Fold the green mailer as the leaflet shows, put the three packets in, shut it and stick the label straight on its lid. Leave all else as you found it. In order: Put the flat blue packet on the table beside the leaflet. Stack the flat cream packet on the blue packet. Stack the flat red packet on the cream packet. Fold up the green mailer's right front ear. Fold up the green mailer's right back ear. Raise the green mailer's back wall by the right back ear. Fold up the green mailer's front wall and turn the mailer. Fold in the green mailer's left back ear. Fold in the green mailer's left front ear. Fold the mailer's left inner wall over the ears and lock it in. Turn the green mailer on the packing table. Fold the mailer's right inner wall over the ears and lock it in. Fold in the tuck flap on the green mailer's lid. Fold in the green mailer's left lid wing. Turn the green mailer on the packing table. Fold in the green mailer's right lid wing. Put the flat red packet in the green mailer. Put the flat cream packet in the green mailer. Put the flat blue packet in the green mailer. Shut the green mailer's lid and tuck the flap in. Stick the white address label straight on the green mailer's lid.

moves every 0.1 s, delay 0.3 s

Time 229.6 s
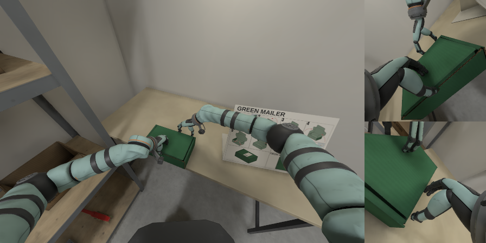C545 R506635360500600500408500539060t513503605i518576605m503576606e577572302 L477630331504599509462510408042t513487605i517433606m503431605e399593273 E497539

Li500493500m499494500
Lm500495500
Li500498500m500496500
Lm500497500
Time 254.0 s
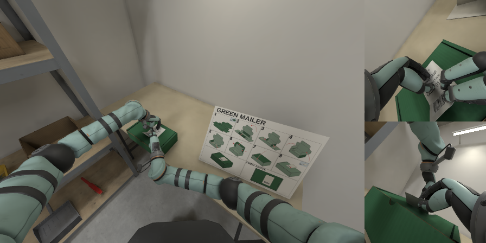C545 R459627347462548579510417555001t513532604i518546605m504544604e542610276 L462630362493599491435489425017t513477605i517449604m503447604e409580289 E497539

Rt500492501m500506501 Li501488503m500494503
Rt499495500 Li501488502
Rt499497500 Li501487502
Li500487502m500494502
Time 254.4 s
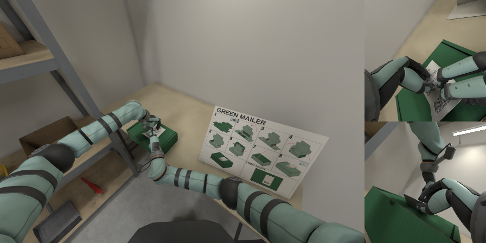C545 R459627347462548579510417555015t514525604i518553605m504552604e542610276 L462630363493599492435489425018t513477605i518448605m503446605e409580289 E497539

R501498495t499500500 Li500486502
R500497488
R500496482t500503500 Li500486502m499493502
R500495481t500504500 Li500486502
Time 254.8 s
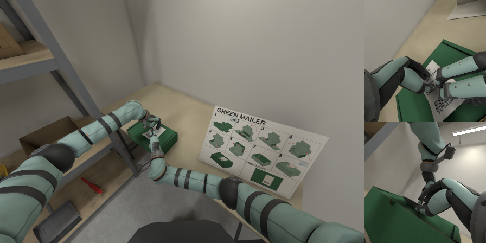C545 R459627347462548579510417555020t513521604i518554605m504553605e542610277 L462630363493599492435489425019t513477605i518447605m504445605e409580289 E497539

R500496482
R499497483
R503495484499500500500t500494500i500507500m500507500e507504495 L501501500i501486502
R511492485499500498500t500488500i500513500m500513500 L501491500
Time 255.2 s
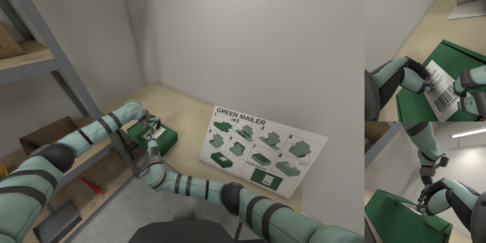C545 R459626340462548579510417555017t513524604i518554605m504553605e544613274 L462630363493599492435489425020t513477605i518445605m503444605e409580290 E497539

R517490486498500497500t500484500i500516500m500516500 L494488491501500500500m500497502
R519489486498500498500 L481491472504500497500i500502500m501503500
R518489484499500498500 L479497468505500495500i499510499m501505499
R517489483499500497500 L489504481504500496500i499511498m500505498
